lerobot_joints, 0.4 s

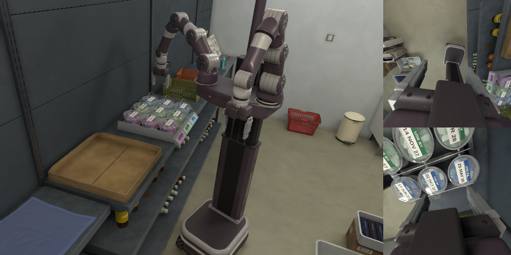R joints 100 44 12 96 1 28 -115, -14 -605 205, 1 -1 -100, 23 -97 1, 94. L joints 2 20 2 120 0 37 -2, 398 198 342, 0 0 -100, 0 -100 0, 94. Torso joints 973. Base. Camera 1334 635 905, -72 -50 -49, -61 79 9
{"right_j1.pos": 100.5, "right_j2.pos": 44.0, "right_j3.pos": 11.8, "right_j4.pos": 96.0, "right_j5.pos": 1.0, "right_j6.pos": 27.7, "right_j7.pos": -114.7, "right_grip.pos": 100, "left_j1.pos": 1.8, "left_j2.pos": 19.9, "left_j3.pos": 2.3, "left_j4.pos": 120.4, "left_j5.pos": 0.0, "left_j6.pos": 37.4, "left_j7.pos": -1.8, "left_grip.pos": 100, "t1.pos": 972.9, "forward.pos": 0.0, "left.pos": 0.0, "turn_left.pos": 0.0}

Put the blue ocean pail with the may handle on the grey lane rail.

{"right_j1.pos": 111.0, "right_j2.pos": 28.3, "right_j3.pos": 15.4, "right_j4.pos": 112.8, "right_j5.pos": 0.7, "right_j6.pos": 23.7, "right_j7.pos": -114.5, "right_grip.pos": 100, "left_j1.pos": 1.7, "left_j2.pos": 19.9, "left_j3.pos": 2.3, "left_j4.pos": 120.4, "left_j5.pos": 0.0, "left_j6.pos": 37.5, "left_j7.pos": -1.7, "left_grip.pos": 100, "t1.pos": 972.8, "forward.pos": 0.0, "left.pos": 0.0, "turn_left.pos": 0.0}
